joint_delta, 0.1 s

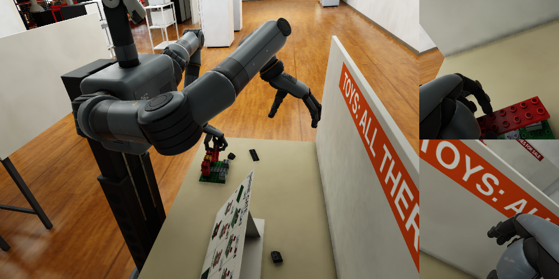R joints 94 42 -63 95 -114 91 -109, 537 50 1238, 0 0 -100, 100 0 0, 96, tips 17 -13 122, 29 106 123, 6 107 125, -18 107 121. L joints -46 99 -48 135 -55 -49 157, 183 291 879, 5 -24 -97, -90 -43 6, 14, tips 17 -25 108, 26 -66 109, 6 -45 64, -14 -43 57. Torso joints 766. Base. Camera 590 -631 1606, -36 76 -55, 92 37 -9

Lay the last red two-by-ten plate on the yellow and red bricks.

L478509487497421507512486t501493498i500506497m500500500r500501500 B500500500
